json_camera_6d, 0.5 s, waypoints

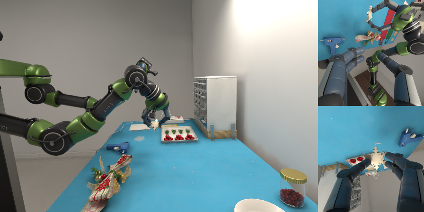R -2 70 733, 4 74 67, -99 -7 13, 31, tips 0 -8 145, 12 40 147, -12 40 147. L -98 -90 832, -7 83 -55, 9 -55 -83, 29, tips 0 24 146, 12 -22 147, -12 -22 147. Camera 364, -6 -98 -17
{"right": {"position": [-0.002, 0.070, 0.733], "rotation": [-0.139, 0.670, -0.729, -0.990, -0.067, 0.127], "gripper": 0.031, "thumb": [0.000, -0.008, 0.145], "index": [0.012, 0.040, 0.147], "middle": [-0.012, 0.040, 0.147]}, "left": {"position": [-0.098, -0.090, 0.832], "rotation": [0.993, 0.112, 0.034, 0.091, -0.549, -0.831], "gripper": 0.029, "thumb": [0.000, 0.024, 0.146], "index": [0.012, -0.022, 0.147], "middle": [-0.012, -0.022, 0.147]}}

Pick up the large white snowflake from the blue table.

{"right": {"position": [-0.056, 0.006, 0.758], "rotation": [0.146, 0.789, -0.597, -0.987, 0.078, -0.138], "gripper": 0.017, "thumb": [0.000, 0.000, 0.141], "index": [0.012, 0.032, 0.145], "middle": [-0.012, 0.032, 0.145]}, "left": {"position": [-0.098, -0.090, 0.832], "rotation": [0.993, 0.112, 0.035, 0.091, -0.548, -0.831], "gripper": 0.029, "thumb": [0.000, 0.024, 0.146], "index": [0.012, -0.022, 0.147], "middle": [-0.012, -0.023, 0.147]}}
